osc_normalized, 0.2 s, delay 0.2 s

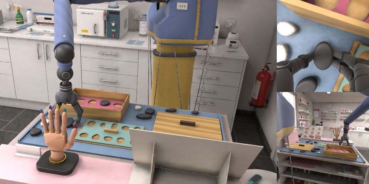R 662 -715 873, 1 0 -100, 4 100 0, 52, tips 0 -37 176, 15 37 178, -15 36 178. Base. Camera 1942 -504 1629, -90 10 -42, 9 99 5

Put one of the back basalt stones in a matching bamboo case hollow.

[0.004, -0.004, 0.036, 0.000, 0.000, 0.000, 0.57, 0.000, 0.028, -0.007, 0.000, -0.032, 0.000, 0.000, -0.026, -0.006, 0.000, 0.000, 0.000]
